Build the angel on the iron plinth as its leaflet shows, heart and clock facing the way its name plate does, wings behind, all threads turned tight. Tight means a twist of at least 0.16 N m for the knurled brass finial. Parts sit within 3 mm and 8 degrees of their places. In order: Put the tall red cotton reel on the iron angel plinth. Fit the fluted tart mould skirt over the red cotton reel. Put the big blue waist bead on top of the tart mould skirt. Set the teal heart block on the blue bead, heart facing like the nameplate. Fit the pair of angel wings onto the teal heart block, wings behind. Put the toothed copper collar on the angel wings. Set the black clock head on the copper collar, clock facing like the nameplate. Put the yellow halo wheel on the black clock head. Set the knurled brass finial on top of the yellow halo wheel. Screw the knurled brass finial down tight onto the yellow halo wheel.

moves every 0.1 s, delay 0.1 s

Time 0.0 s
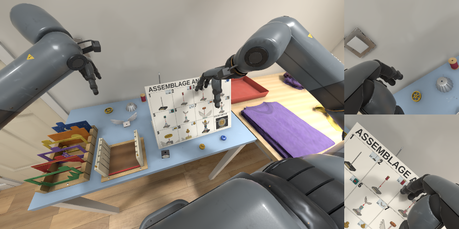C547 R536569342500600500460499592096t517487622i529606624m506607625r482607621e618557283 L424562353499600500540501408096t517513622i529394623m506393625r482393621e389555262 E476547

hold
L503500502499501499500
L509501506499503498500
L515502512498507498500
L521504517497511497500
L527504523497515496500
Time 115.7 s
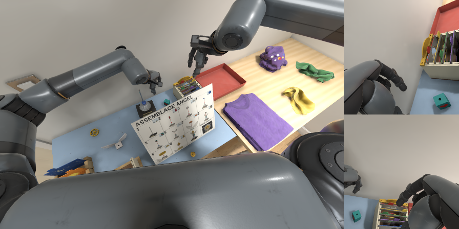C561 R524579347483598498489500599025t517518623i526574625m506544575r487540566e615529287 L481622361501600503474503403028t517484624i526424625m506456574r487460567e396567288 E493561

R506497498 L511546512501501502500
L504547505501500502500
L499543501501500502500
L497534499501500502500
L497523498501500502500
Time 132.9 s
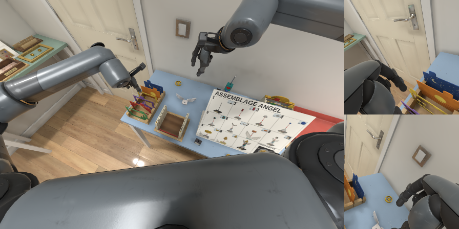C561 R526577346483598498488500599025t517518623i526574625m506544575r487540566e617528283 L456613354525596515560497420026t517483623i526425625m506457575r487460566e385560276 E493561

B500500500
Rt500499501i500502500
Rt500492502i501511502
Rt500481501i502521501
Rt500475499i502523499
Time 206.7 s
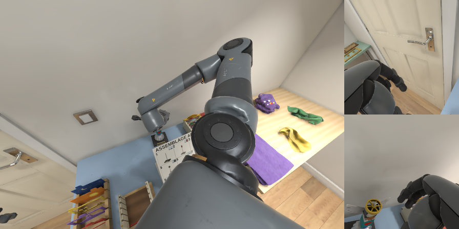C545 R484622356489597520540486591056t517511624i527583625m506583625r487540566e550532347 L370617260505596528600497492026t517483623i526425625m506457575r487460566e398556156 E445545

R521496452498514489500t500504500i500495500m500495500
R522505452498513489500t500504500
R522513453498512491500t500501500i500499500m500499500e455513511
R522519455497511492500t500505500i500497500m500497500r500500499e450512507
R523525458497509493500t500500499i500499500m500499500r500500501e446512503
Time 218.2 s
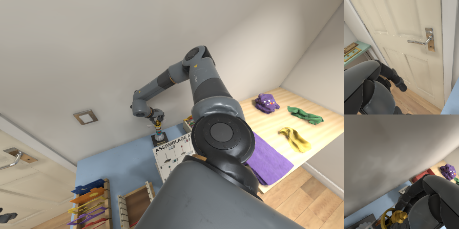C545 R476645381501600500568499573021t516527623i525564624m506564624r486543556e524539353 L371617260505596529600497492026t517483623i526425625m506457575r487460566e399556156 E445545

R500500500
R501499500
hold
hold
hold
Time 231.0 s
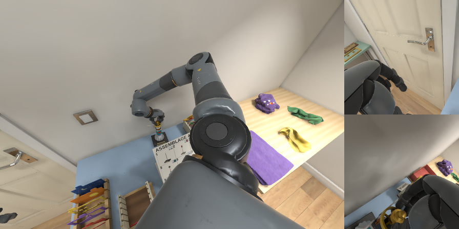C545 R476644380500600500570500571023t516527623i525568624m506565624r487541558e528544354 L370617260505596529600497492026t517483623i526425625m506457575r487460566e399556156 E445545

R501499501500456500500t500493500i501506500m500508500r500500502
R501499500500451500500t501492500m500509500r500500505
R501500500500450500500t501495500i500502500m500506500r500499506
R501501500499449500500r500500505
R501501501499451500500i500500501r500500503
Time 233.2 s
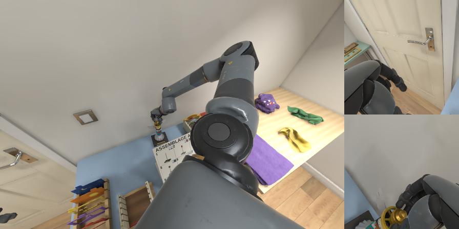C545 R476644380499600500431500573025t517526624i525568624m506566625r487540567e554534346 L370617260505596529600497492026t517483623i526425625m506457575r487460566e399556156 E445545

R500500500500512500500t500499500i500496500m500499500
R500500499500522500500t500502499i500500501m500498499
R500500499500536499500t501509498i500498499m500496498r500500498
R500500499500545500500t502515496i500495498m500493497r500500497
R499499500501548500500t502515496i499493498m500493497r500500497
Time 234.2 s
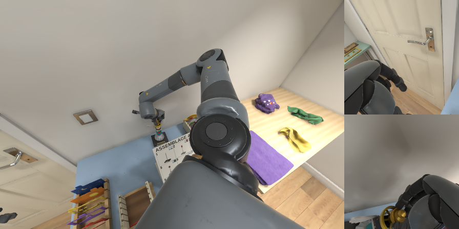C545 R477645380499600500547501588019t516529623i525566624m506562624r487540561e535542353 L371617260505596529600497492026t517483623i526425625m506457575r487460566e399556156 E445545

R499499500500518500500r500501497
hold
hold
Rt503511498i500495499m500496499r500501499
R499499500500498499500t501504499i500498499m500499499r500500501
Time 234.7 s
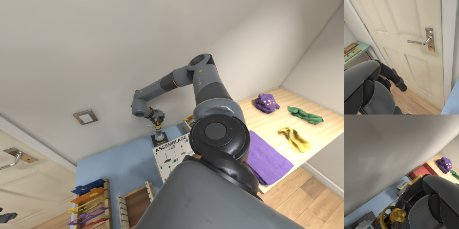C545 R476645380499600500574501568018t516529623i525567624m506562624r487541557e529545354 L370617260505596529600497492026t517483623i526425625m506457575r487460566e399556156 E445545

R499498500500494499500t500499500i500501500m500501500
R499499501500487499500t500499500i500501500m500501500
R499498501500472500500t500498500i500501500m500501500
R500498501500458500500t500498500i500502500m500502500
R500499501500452500500t500495500i501506500m500507500r500499501
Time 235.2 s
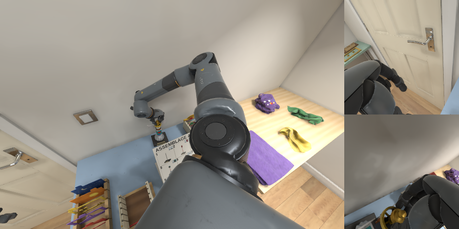C545 R476644380500600500556500583023t516527623i525568624m506564625r487541558e532543353 L371617260506596528600497492026t517483623i526425625m506457575r487460566e399556156 E445545

R501500500499450500500t500493500m500510499r500499504
R501501500499450500500t501494500i500503500r500499506
R501501500499451500500t501497500m500504500r500500506
R501502501500455500500
R501502500499460500500r500500502e515491492
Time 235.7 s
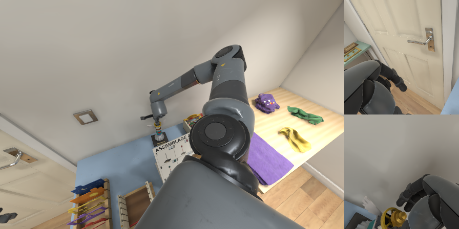C545 R476644380501600500469500595038t517520623i526574624m506575624r487540564e549537349 L370617260506596529600497492026t517483623i526425625m506457575r487460566e399556156 E445545

R501502500499468500500m500499500
R499500502500483501500r500500501
hold
hold
R501500500
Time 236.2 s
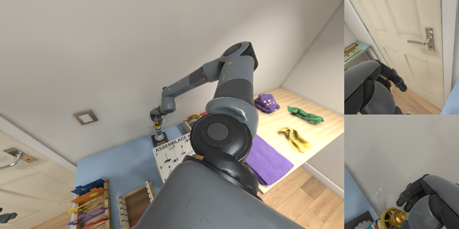C545 R476644380500600501429500571038t517519623i526574624m506574624r487540566e554535346 L370617260505596528600497492026t517483623i526425625m506457575r487460566e399556156 E445545

Rt500504500i500496500m500496500
R502499499t500505500
R503499498500501500500i500496500m500495500
R502500499500502500500t500504500i500496500m500495500
R500500499500502500500t500503500i500496500m500495500
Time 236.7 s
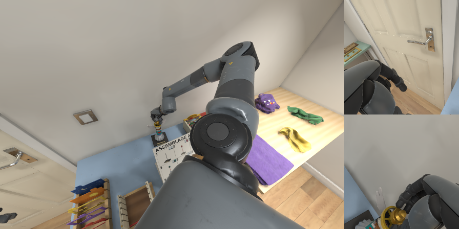C545 R477644380500600500430500572029t517524623i526570624m506569624r487540567e554535346 L370617260505596528600497492026t517483623i526425625m506457575r487460566e399556156 E445545

R499500499500503500500t500503500i500501500m500495500
R500500499500506500500t500504500i500501500m500495500
R501500500500511500500m500501500
R500500500500520500500t500501500m500501500
R499500499500535500500t500503499i500497500m500496499
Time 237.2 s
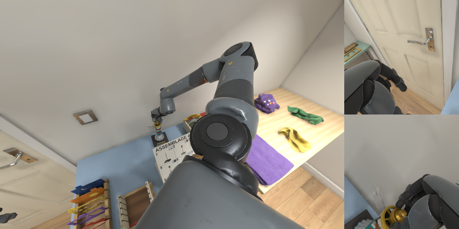C545 R477644380500600500441500581023t517528624i526569625m506566625r487540567e554535346 L370617260505596528600497492026t517483623i526425625m506457575r487460566e399556156 E445545

R499500499500546500500t501509498i500494499m500493498r500500497
R499499500501550500500t501514496i499492498m500491497
R499499500501551500500t502514496m500494497r500500497
R499499500500551500500t503515496i499492498m500493498r500500497
R499499500500551500500m500494498r500500497
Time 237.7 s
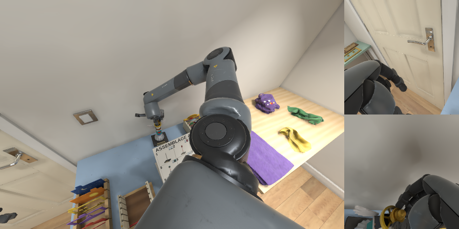C545 R477644380499600500523501597018t516530623i525567624m506562624r487540563e542539351 L371617260505596528600497492026t517483623i526425625m506457575r487460566e399556156 E445545

R499499500500551500500r500500497
R498499499500543500500r500500497
R499499500500523500500
R499499500500507500500r500501498
hold
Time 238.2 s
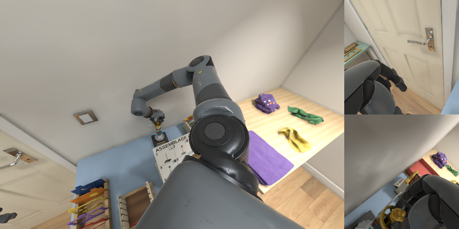C545 R477645380499600500579501561018t516530623i525567624m506562624r487540559e529546354 L371617260505596528600497492026t517483623i526425625m506457575r487460566e399556156 E445545

Rt503513496i499493498m500495498r500501498
Rt501507498i500496499m500497499r500500499
R500499500500499499500t500501500i500499500m500499500r500500501
R500499500500497499500t500499500i500501500m500501500r500499501
R500499500500493499500t500499500i500501500m500502500
R500499500500483500500t500498500i500502500m500502500
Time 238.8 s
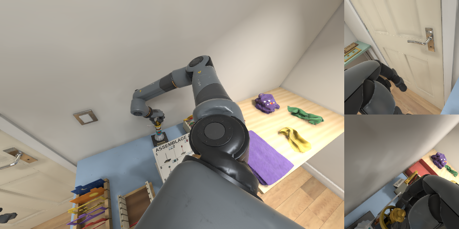C545 R476644380500600500578500562021t516528623i525568625m506563625r487541558e528547354 L371617260505596528600497492026t517483623i526425625m506457575r487460566e399556156 E445545

R500499501500466500500t500498500i500502500m500502500
R500499501500453500500t500493500i501507500m500510500r500500503
R501499501500447500500m500511499r500500505
R501499501500447500500t501495500i500503500r500499506e535484490
R501501500499447500500i500499500m500502500r500500505
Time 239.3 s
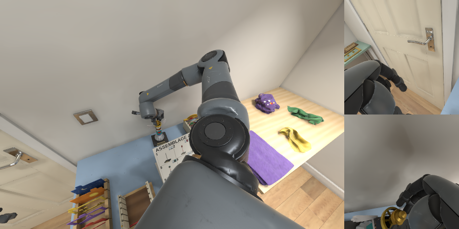C545 R476644381500600500523500597035t516522623i526575625m506572625r487540561e540541352 L371617260506596529600497492026t517483623i526425625m506457575r487460566e399556156 E445545

R500501500499449500500
R501502500500455500500t500499500r500501502
R501502500499460500500m500499500r500500501
R501501501499470501500
R500499502500486501500
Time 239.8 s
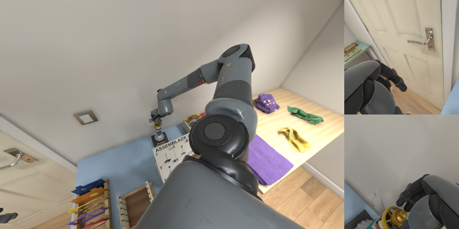C545 R476645380501600500439501579038t517520623i526574625m506574624r487540566e554536347 L370617260506596529600497492026t517483623i526425625m506457575r487460566e398557156 E445545

hold
hold
Rt500502500i500497500m500497500
R500501500t500505500i500495500m500495500
R501501500500501501500i499495500m500495500
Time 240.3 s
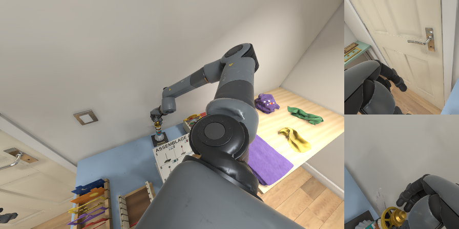C545 R476645380500600500430500571037t517520623i526573625m506573624r487540566e555536346 L371617260506596529600497492026t517483623i526425625m506457575r487460566e399557156 E445545

Rt500504500i499495500m500495500
R501500500500502500500t500504500i499495500m500495500
R500500500500503500500i499494500m500495500
R500500499500505500500t500504500i500499500m500495500
R500500499500510500500t500499500m500495500
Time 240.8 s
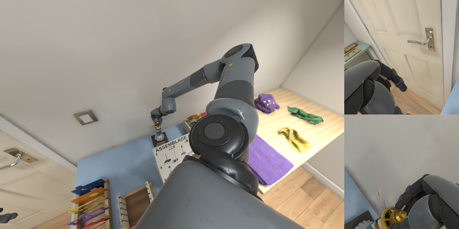C545 R476645380499600500432499573023t517526624i525566625m506565625r487540566e555536346 L370617260505596528600497492026t517483623i526425625m506457575r487460566e399557156 E445545

R501500499500516500500t500502499i500496499m500499499
R501500499500530500500t501508498i499492498m500497498r500500498
R500500499500544500500t502515496i499490497m500494497r500500497
R499499499500550500500t502515496i499489497r500500497
R499499499500551499500m500494498r500500497
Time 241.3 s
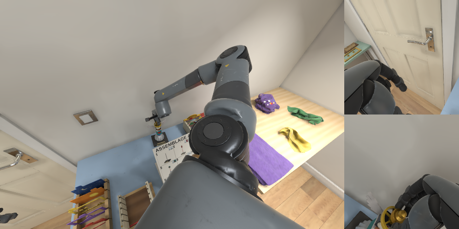C545 R476645380499600500471500596020t516528623i525565625m506563624r487540565e550538348 L370617260505596528600497492026t517483623i526425625m506457575r487460566e398557156 E445545

R499499499500551499500r500500497
R500499499501551500500r500500497
R500499498501551500500r500500497
R499499498500548500500
R499499498500529500500t503515496r500501498
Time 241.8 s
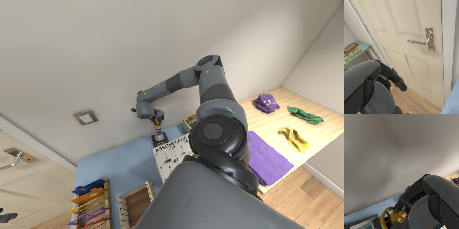C545 R476645380499600501561500579019t516528623i525565625m506562624r487540560e534547354 L371617260505596528600497492026t517483623i526425625m506457575r487460566e399557156 E445545

R500499498500511500500
hold
Rr500501499
Rt502511498i499492498m500496499
R500499499499499499500t500504499i500497499m500499499
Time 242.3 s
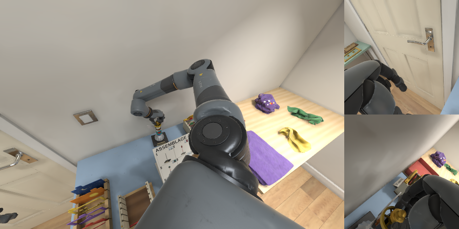C545 R476645380499600501580500560019t517528623i525565625m506562624r487541558e529550354 L370617260505596528600497492026t517483623i526425625m506457575r487460566e398557156 E445545

R500499499499498499500t500499500i500501500m500501500r500499501
R500499499499493499500t500499500i500501500m500501500
R500499500500486500500t500498500i500501500m500502500
R500499500500471500500t500497500i500502500m500502500
R500498501500455500500t500494500i501506500m500508500r500500501
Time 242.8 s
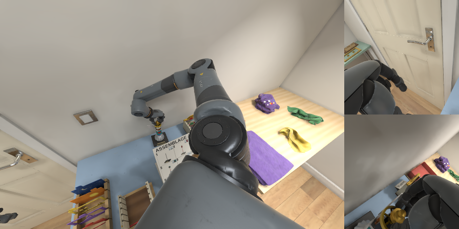C545 R476645380500600500573500569023t516526623i525568625m506564624r487541558e531549354 L371617260506596528600497492026t517483623i526425625m506457575r487460566e399557156 E445545

R500499501500448500500t500494500i501507499m500510500r500499504
R501500500500448500500i500504499r500499506
R501500500499447500500m500503500r500500506
R501500501499448500500
R501501501500453501500r500500502
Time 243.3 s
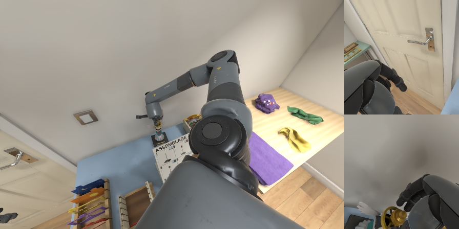C545 R476645380501600500490500600038t516520623i526574624m506575624r487540564e547541350 L370617260506596529600497492026t517483623i526425625m506457575r487460566e399557156 E445545

R501502501499458501500
R500501501499466500500r500500501
R499500502500482501500
hold
hold
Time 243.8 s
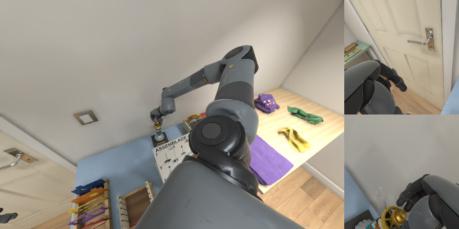C545 R476645380501600501430500571038t516520623i526574624m506574624r487540566e555537346 L370617260505596529600497492026t517483623i526425625m506457575r487460566e398557156 E445545

R501499500500500500500
hold
R500500500
Rt500503500i500497500m500496500
R500500500t500504500i500496500m500495500
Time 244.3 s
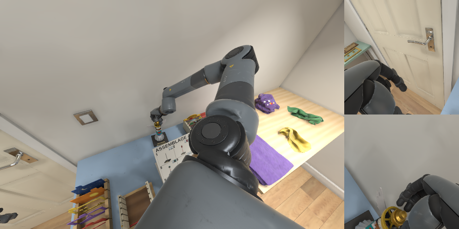C545 R476645380500600500430500571038t516520623i526574624m506574624r487540567e555537346 L370617260505596529600497492026t517483623i526425625m506457575r487460566e398557156 E445545

R501499499500501500500t500504500i500496500m500495500
R501499499500502500500t500504500i500496500m500495500
R501499500500502500500i500496500m500495500
R500500500500503500500t500503500i500496500m500495500
R500500500500506500500t500503500i500496500m500495500
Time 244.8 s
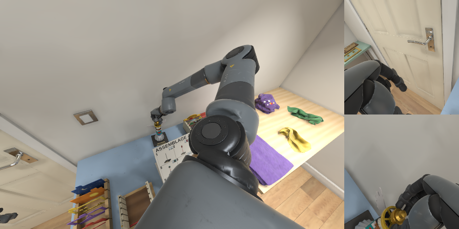C545 R476645380500600500432500573025t516525623i525568624m506566624r487540567e556537346 L370617260505596529600497492026t517483623i526425625m506457575r487460566e399557156 E445545

R500500499500510500500t500503500i500501500m500495500
R500501499500518500500t501501500i500499500m500499500
R500501499500532500500t501506498i500497499m500497498r500500498
R500500499500543500500t502512497i499493499m500495497r500500497
R500499500501547500500t501514496i499492498m500493496
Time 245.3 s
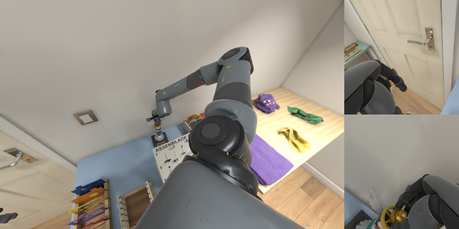C545 R476645380500600500464500593021t517528623i525567624m506564625r487540566e553538347 L370617260505596528600497492026t517483623i526425625m506457575r487460566e398557156 E445545

R499499500501548500500i499492498m500492497r500500497
R499499500500549500500t501514497r500500497
R499499500500548500500r500500497
R499499500500548500500t503514496r500500497
R499499499500542500500
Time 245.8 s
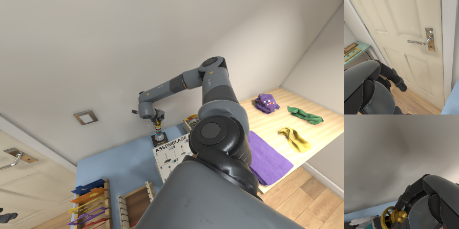C545 R476645381499600500550501587019t516528623i525565624m506563624r487540561e539547353 L371617260505596528600497492026t517483623i526425625m506457575r487460566e399557156 E445545

R500499499500525499500t503514496r500501497
hold
hold
Rt501508498i500495499m500495498r500501499
R500499500501498500500t500504499i500498499m500498499
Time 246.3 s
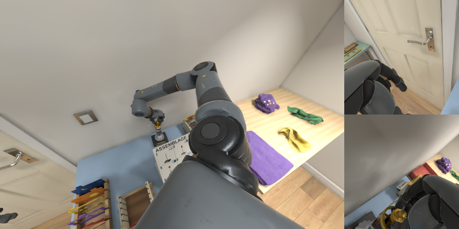C545 R476645381500600500574500568019t517528623i525566624m506563624r487541557e532551354 L370617260505596528600497492026t517483623i526425625m506457575r487460566e399557156 E445545

R500499500501494500500t499500500i500500499m500501500r500500501
R500499500500487500500t500499500i500501500m500501500r500499501
R500498501500472500500t500499500i500501500m500502500
R500498501500458500500t500498500i500502501m500502500
R501499500499452500500t500497500i500504500m500503500
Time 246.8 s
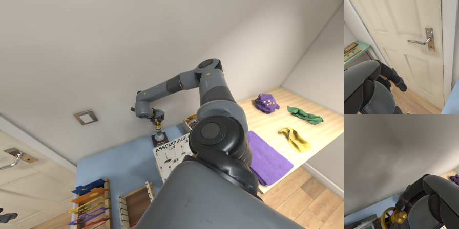C545 R476645381500600501549500587024t517526623i525567624m506566625r487541558e536549353 L371617260506596528600497492026t517483623i526425625m506457575r487460566e399557156 E445545

R501500500499450500500t500493500i501506500m500508500r500499504
R501501501500450500500t500495500r500499506
R500501501500451500500r500499506
R500501500499456500500r500500504
R500501500499461501500r500500503
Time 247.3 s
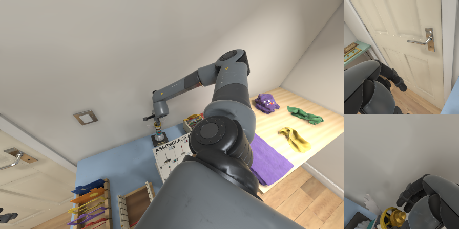C545 R476645381501600500461500592037t516520623i526574624m506574625r487540564e552540348 L370617260506596529600497492026t517483623i526425625m506457575r487460566e398557156 E445545

R500501501499468501500
R500500501500482501500
hold
hold
hold
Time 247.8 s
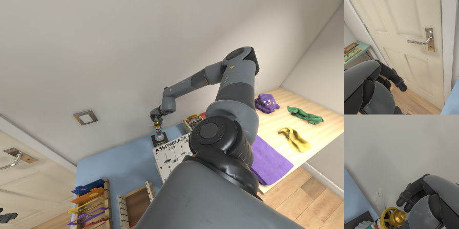C545 R476645381500600500430500571037t516520623i526574624m506574625r487540566e556538346 L370617260505596528600497492026t517483623i526425625m506457575r487460566e398557156 E445545

Rt500503500i500497500m500496500
R501500499t500505500i500496500m500495500
R502500498i500496500m500495500
R502500498500501500500t500504500i500496500m500495500
R500500499500502500500t500503500i500496500m500495500
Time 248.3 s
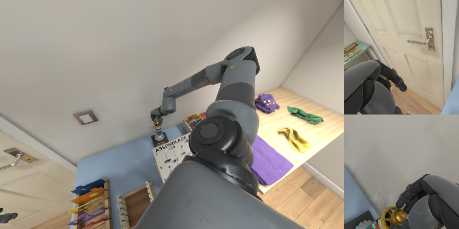C545 R476645380500600500430500571028t516524623i526570624m506569625r487540566e557538346 L370617260505596528600497492026t517483623i526425625m506457575r487460566e399557156 E445545

R500500500500504500500t500503500i500496500m500495500
R500500500500506500500t500503500i500495500m500495500
R500500500500510500500t500503500i500501500m500499500
R501500499500518500500t501501500i500499500m500498499
R501500499500532500500t501507498i500496499m500496498r500501499
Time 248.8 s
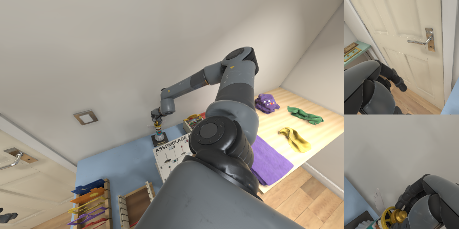C545 R476645380499600500440500580022t516527624i525567625m506565625r487540566e556538346 L371617260506596528600497492026t517483623i526425625m506457575r487460566e399557156 E445545

R500499500500543500500t502512497i499492498m500492497r500500497
R499499500500548500500t502514496i499491497m500492497
R498499500500549500500t502514496i499490497r500500497
R498499500501548500500i499491498r500500497
R499499499501548500500r500500497
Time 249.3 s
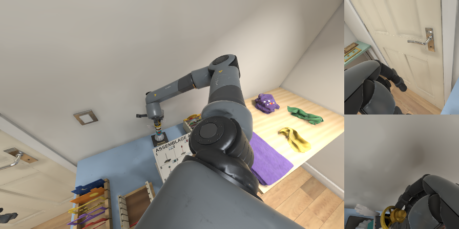C545 R476645381498600500516501599019t516528623i525566624m506562624r487540563e547545351 L371617260505596528600497492026t517483623i526425625m506457575r487460566e399557156 E445545

R499499499500548500500t503515496r500500497
R499499500500542500500
R499499500500524499500r500501497
hold
R499498500500501500500t503514496
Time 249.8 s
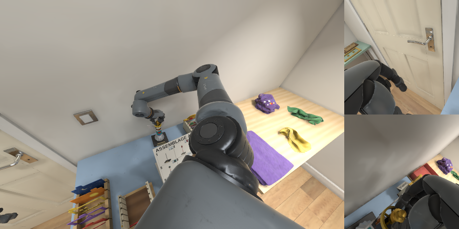C545 R477645380499600501574500568019t516528623i525566625m506562624r487541558e534554354 L371617260505596528600497492026t517483623i526425625m506457575r487460566e399557156 E445545

Rt503510498i499494498m500497499r500501499
Rt502506499i500496499
R499499500499499500500t500502500i500499500m500499500
R499499500499497499500t499500500i500501500m500501500r500499501
R500499500499493499500t500499500i500501500
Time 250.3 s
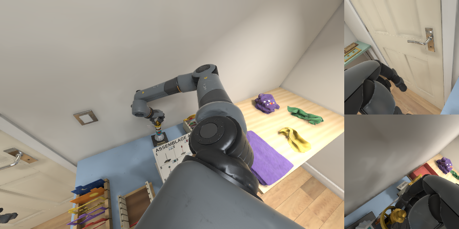C545 R476645381499600500573501568021t516527623i525567625m506563625r487542557e534554354 L370617260505596528600497492026t517483623i526425625m506457575r487460566e399557156 E445545

R500499500500485500500t500498500i500502500m500502500
R500499501500469501500t500497500i500502500m500502500
R500499501500456500500t500494500i501506500m500509500r500500502
R501499500500451500500t501495500m500511499r500499505
R501500500499450500500t501496500m500508500r500499506
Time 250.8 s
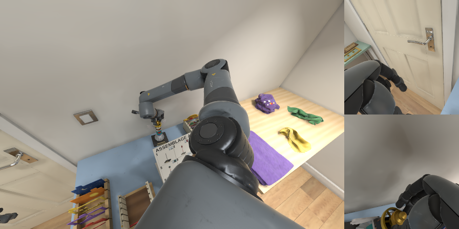C545 R476645381500600500529500596032t516523624i526572625m506570625r487541559e541549352 L371617260506596529600497492026t517483623i526425625m506457575r487460566e399557156 E445545

R501501501499449500500m500502500r500500506
R501501501500452500500
R501501500500457500500
R500501500499461500500r500500501
R501501501499471501500
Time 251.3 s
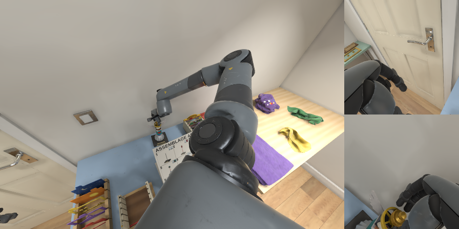C545 R476645381501600500445501584038t517520623i526574625m506574625r487540566e555540347 L370617260506596529600497492026t517483623i526425625m506457575r487460566e398557156 E445545

R500500502500485501500
hold
hold
hold
R501501499t500505500i499493500m500495500
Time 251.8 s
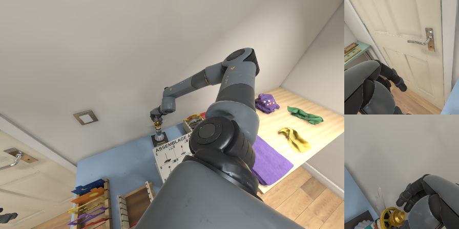C545 R476645381501600500429500571038t516520623i526574625m506574625r487540566e557539346 L370617260505596528600497492026t517483623i526425625m506457575r487460566e399557156 E445545

R502501497499501500500
Rt500505500i499493499m500495500
R501499499500501500500t500504500i499493499m500495500
R500499499500502500500t500504500i500498500m500495500
R500500499500504500500t500504500i500499500m500495500
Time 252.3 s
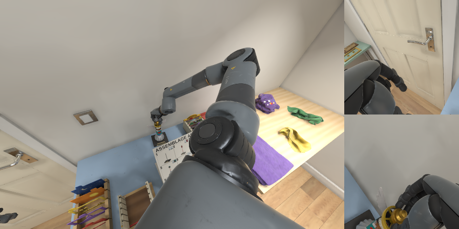C545 R476645380501600499431501572024t517526624i525567625m506567625r487540566e557539345 L370617260505596528600497492026t517483623i526425625m506457575r487460566e399557156 E445545

R500500499500507500500t500501500m500499500
R501500499500511500500t501504499i500495499m500498499
R500500500500521500500t501510497i499492498m500495497r500500497
R500500500500535500500t502513497i499490498m500492497
R500499500501544500500t502513496i499490497m500492497r500500497
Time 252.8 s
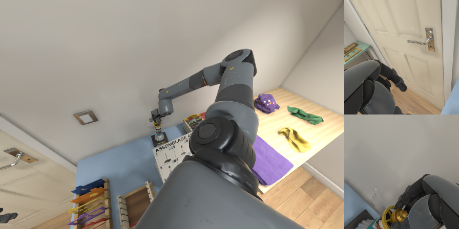C545 R476645380500600499452501588020t516529623i525566625m506565624r487540565e556540346 L370617260505596528600497492026t517483623i526425625m506457575r487460566e399557156 E445545

R500499500501547500500t502511497i499491498m500494498r500500497
R500499500501549500500t502513496i499491497r500500497
R501499500500549500500r500500497
R500499500500548500500r500500497
R500499500500547499500m500494498
